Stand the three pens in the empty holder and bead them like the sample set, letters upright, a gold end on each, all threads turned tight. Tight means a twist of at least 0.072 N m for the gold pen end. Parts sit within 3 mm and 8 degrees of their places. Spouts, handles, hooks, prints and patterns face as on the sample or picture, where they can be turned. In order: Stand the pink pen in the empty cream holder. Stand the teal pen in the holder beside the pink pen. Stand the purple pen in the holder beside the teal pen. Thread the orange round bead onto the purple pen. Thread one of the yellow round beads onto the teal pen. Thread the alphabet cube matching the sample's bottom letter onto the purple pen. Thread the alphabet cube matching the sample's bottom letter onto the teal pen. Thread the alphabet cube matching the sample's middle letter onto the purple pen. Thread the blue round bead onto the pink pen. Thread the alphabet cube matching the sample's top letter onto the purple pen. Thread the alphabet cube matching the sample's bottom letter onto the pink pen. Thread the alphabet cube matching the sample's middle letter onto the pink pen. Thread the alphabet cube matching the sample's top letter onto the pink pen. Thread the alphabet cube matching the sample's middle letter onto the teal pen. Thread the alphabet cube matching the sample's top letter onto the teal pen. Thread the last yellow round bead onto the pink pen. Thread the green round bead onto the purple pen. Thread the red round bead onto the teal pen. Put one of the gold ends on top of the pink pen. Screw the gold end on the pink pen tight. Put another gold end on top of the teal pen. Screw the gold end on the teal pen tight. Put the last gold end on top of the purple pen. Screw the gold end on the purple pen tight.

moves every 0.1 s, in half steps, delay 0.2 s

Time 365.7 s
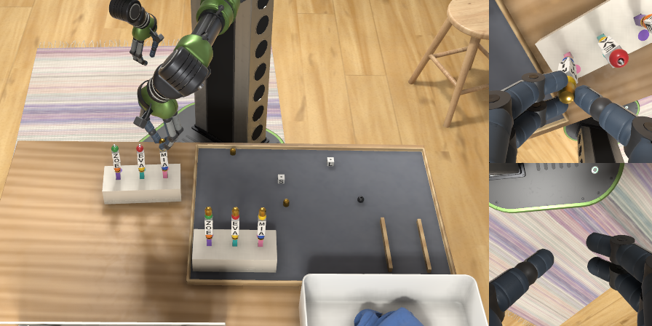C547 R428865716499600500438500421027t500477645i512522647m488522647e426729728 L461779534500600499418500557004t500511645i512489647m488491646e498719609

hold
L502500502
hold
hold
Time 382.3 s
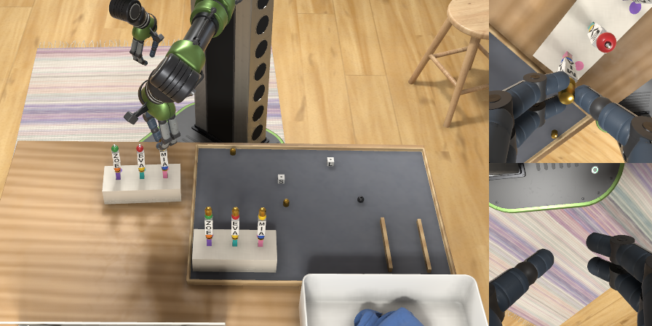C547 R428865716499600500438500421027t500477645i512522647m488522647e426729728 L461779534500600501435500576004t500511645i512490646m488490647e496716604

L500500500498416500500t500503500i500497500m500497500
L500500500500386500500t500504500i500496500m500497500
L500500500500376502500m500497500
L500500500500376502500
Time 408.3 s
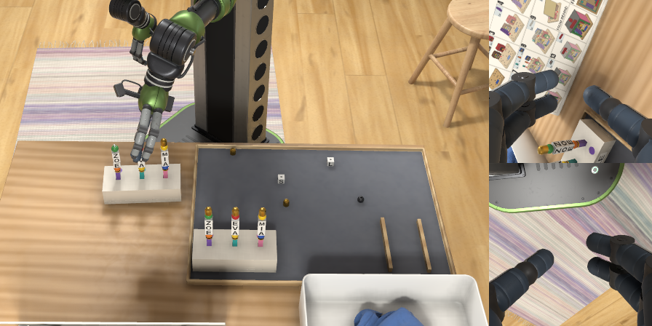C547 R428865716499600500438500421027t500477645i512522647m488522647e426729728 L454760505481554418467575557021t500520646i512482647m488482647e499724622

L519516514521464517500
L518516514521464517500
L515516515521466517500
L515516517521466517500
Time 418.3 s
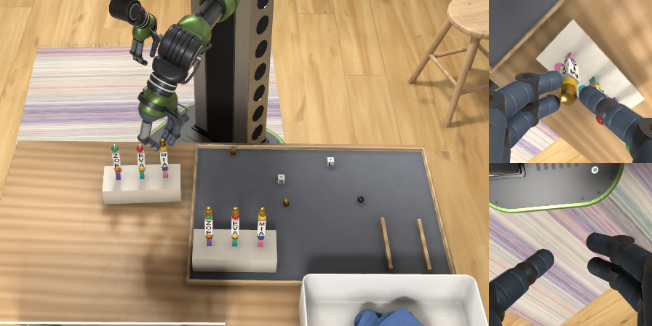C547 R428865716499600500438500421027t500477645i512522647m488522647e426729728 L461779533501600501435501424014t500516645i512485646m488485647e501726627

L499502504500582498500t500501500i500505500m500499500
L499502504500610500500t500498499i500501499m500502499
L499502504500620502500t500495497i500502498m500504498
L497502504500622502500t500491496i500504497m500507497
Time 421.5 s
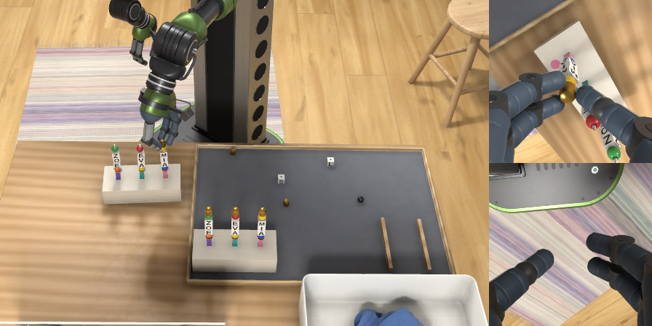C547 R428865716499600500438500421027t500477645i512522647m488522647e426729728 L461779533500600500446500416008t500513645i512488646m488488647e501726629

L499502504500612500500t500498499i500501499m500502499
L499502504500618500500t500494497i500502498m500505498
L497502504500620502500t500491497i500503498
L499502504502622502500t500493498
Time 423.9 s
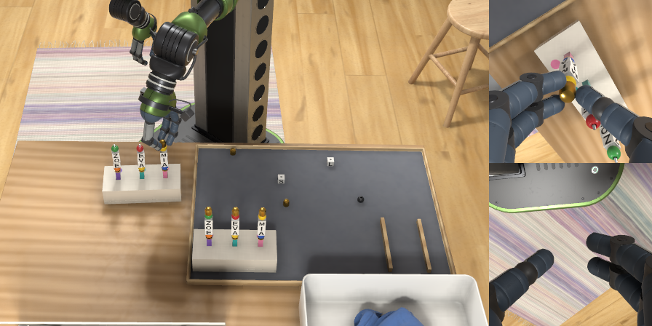C547 R428865716499600500438500421027t500477645i512522647m488522647e426729728 L461779533500600500446500416007t500513646i512488647m488489647e501726628

L499502504500612500500t500494497i500503498m500504498
L499502504500620500500t500490495i500505497m500505497
L497500504500622502500i500506497
L497500504502622502500t500492497m500505498
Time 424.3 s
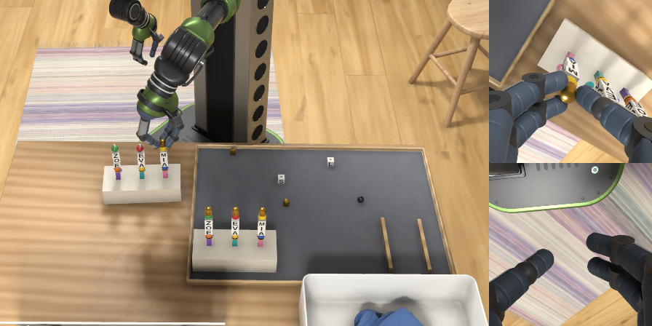C547 R428865716499600500438500421027t500477645i512522647m488522647e426729728 L461779534501600500411501455005t500512645i512489646m488491647e501726625

L499500504502620502500m500506498
L501500504500620500500
L501500504500620500500
L501500504502608500500
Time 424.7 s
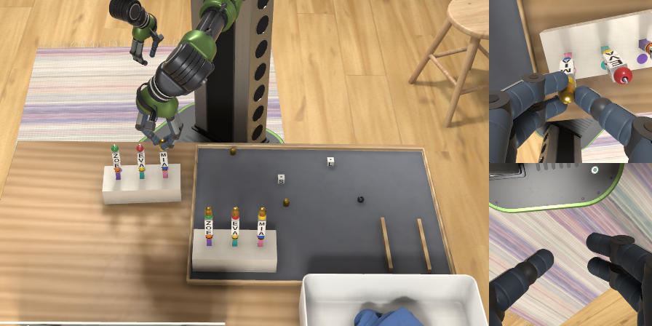C547 R428865716499600500438500421027t500477645i512522647m488522647e426729728 L461779534500600500404500529004t500511645i512490646m488491646e500722614

L501498504502570500500
hold
hold
hold
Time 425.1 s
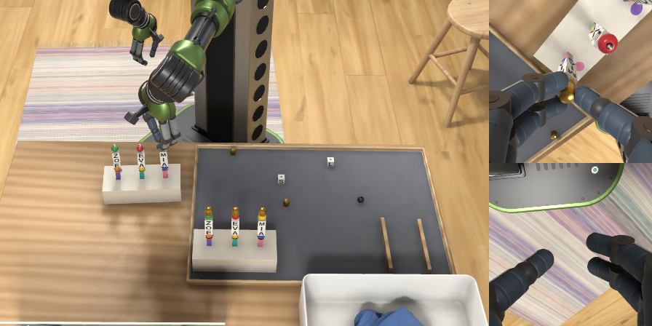C547 R428865716499600500438500421027t500477645i512522647m488522647e426729728 L461779534500600500436500577004t500511645i512490646m488491646e496716604

L500500502500504500500t500493497i500505498m500505498
L500500502500500500500t500497499i500502499m500502499
L500500500500462500500t500501500i500499500m500499500
L498500500500418500500t500502500i500498500m500498500
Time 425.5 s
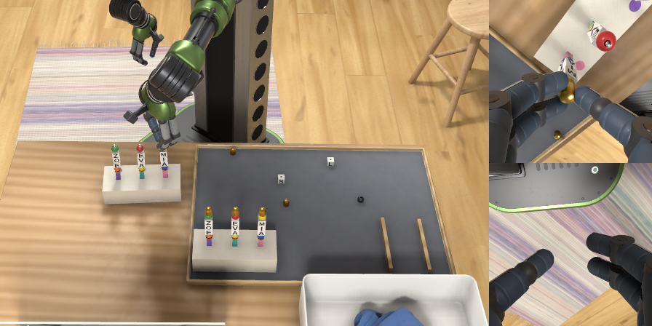C547 R428865716499600500438500421027t500477645i512522647m488522647e426729729 L461779534500600500438500578004t500511645i512490646m488491646e496716604

L500502500500388500500t500503500i500497500m500497500
L500500500498378500500
L500500500498376502500t500502500
L500500500498376502500m500497500
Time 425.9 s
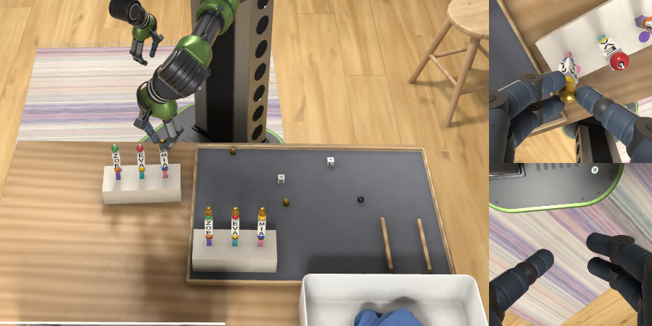C547 R428865716499600500438500421027t500477645i512522647m488522647e426729728 L461779534501600500408501539009t500514645i512487646m488488647e498719609

L500500498500376502500t500501500i500499500
L500500498500376500500t500501500
L502500498498376500500
L502500500496384499500t500497500i500503500m500504500
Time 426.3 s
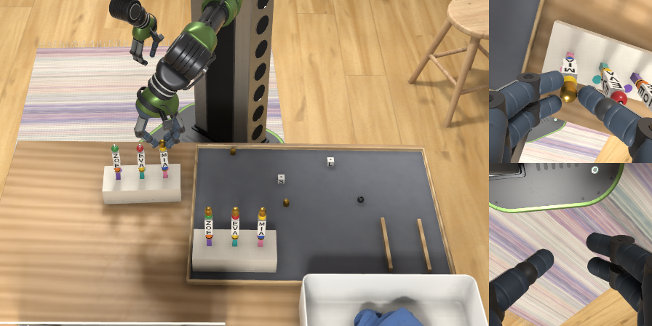C547 R428865716499600500438500421027t500477645i512522647m488522647e426729728 L461779533501600501407501463013t500515645i512486646m488485647e501724621

L500502500496424501500t500496500i500504500m500505500
Li500504500m500505500
L500502502500494502500t500496500i500504500m500505500
Lt500501500i500504500m500501500
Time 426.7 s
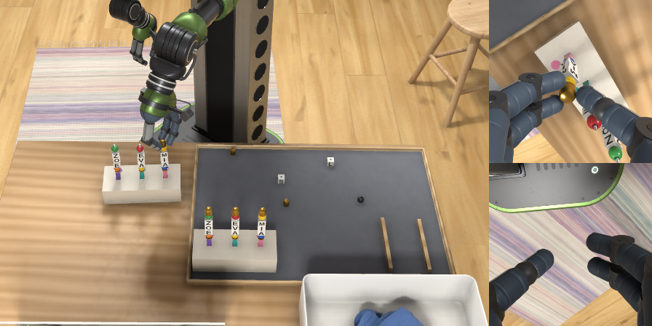C547 R428865716499600500438500421027t500477645i512522647m488522647e426729728 L461779533500600500446500416008t500513645i512488646m488488647e501726628

Lt500499500i500501500m500502499
Lt500496498i500502499m500504498
Lt500492497i500504498m500506498
Lt500494497i500503498m500504498
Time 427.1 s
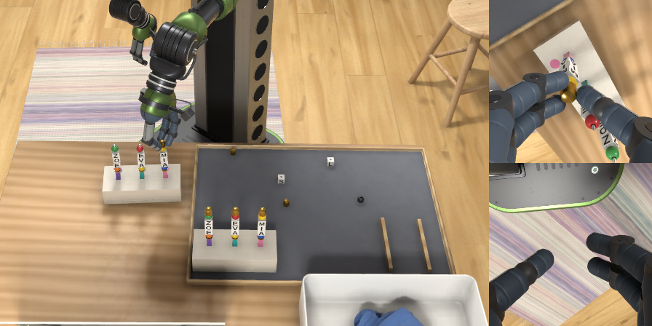C547 R428865716499600500438500421027t500477645i512522647m488522647e426729728 L461779533500600500446500416007t500513646i512490647m488489647e501726629

L500502502500508500500t500494498i500503498m500505498
L500502502500538500500i500503499
L500502502500570500500i500504499
L500502502500592500500
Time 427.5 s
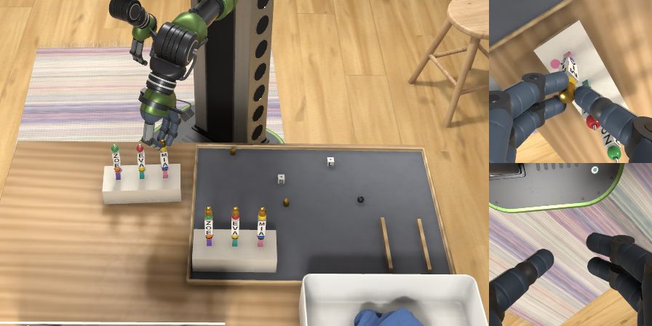C547 R428865716499600500438500421027t500477645i512522647m488522647e426729728 L461779533500600500443500418004t500511645i512490646m488490646e501726629

L499502504500600500500
L499502504500600500500t500494498i500505498m500506498
L499502504500600502500
L499500504500600502500t500493497i500506498m500507498
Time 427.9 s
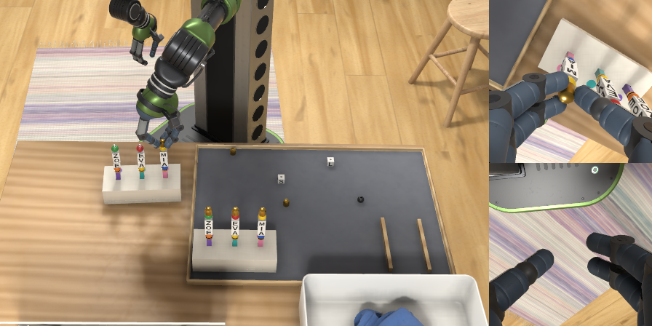C547 R428865716499600500438500421027t500477645i512522647m488522647e426729728 L461779533501600500408501460004t500511645i512490646m488490646e501725624

L499500504500600500500
L501502504500600500500i500505498
L501502504500600500500
L501502504502600500500
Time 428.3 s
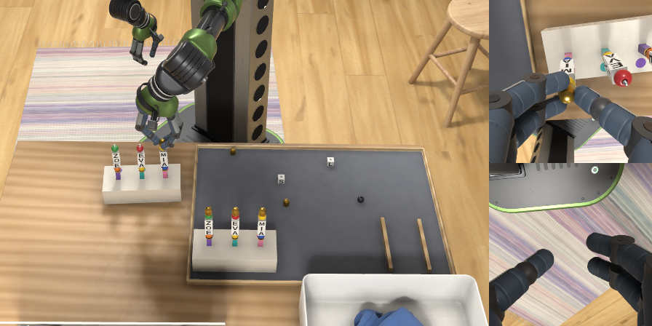C547 R428865716499600500438500421027t500477645i512522647m488522647e426729728 L461779534501600500402501522003t500511645i512491646m488490647e500722615

L501500504502592500500
L502500502502562500500
hold
hold
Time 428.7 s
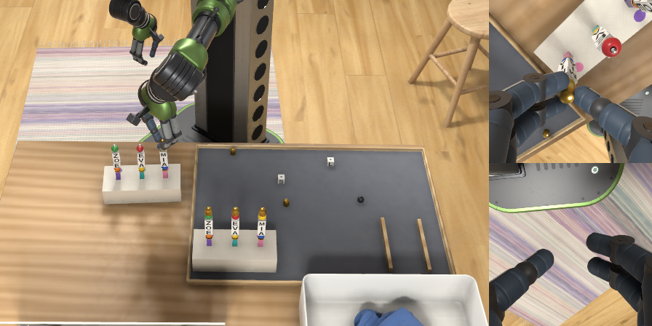C547 R428865716499600500438500421027t500477645i512522647m488522647e426729728 L461779534500600500432500573003t500511645i512490646m488490647e497717605

L501500504500498500500
hold
hold
hold
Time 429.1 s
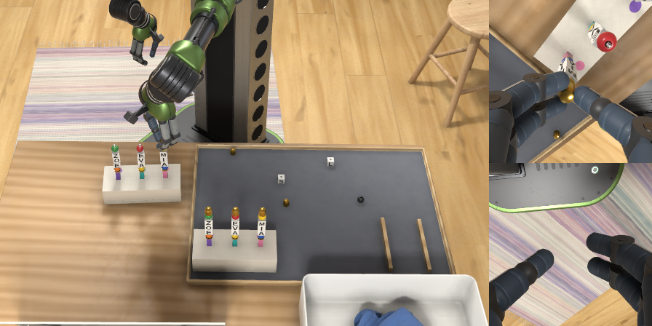C547 R428865716499600500438500421027t500477645i512522647m488522647e426729728 L461779534500600500436500577003t500511645i512490646m488490647e496716603

hold
L500500502500504500500t500495498i500504498m500505498
L500500502500500500500t500498499i500501499m500502499
L500500500500464500500t500501500i500499500m500499500
L500500500498420500500t500502500i500498500m500498500
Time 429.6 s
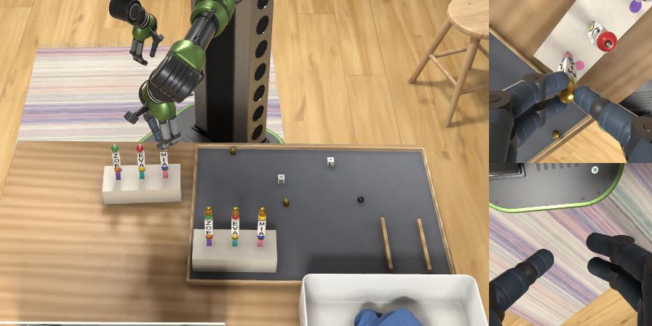C547 R428865716499600500438500421027t500477645i512522647m488522647e426729728 L461779534500600500436500577003t500511645i512490646m488490647e496716604

L500500500498390500500t500503500i500497500m500497500
L500500500500380500500t500503500i500497500m500497500
L498500500500378502500
L498500498500376502500t500501500m500497500
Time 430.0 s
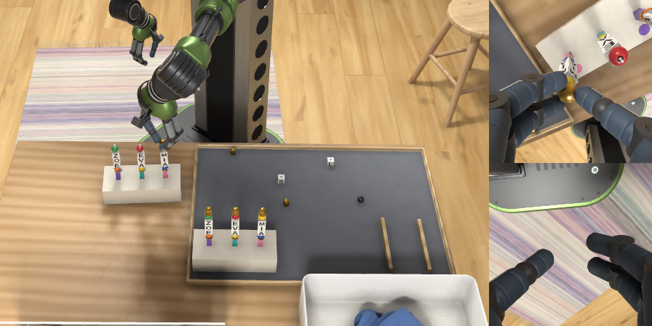C547 R428865716499600500438500421027t500477645i512522647m488522647e426729728 L461779534501600500412501547008t500513645i512488646m488488647e498719609

L500502500498376502500t500501500i500499500
L500502498498376500500
L502500500498378500500t500501501
L502500498498386502500t500497501i500503501m500505500
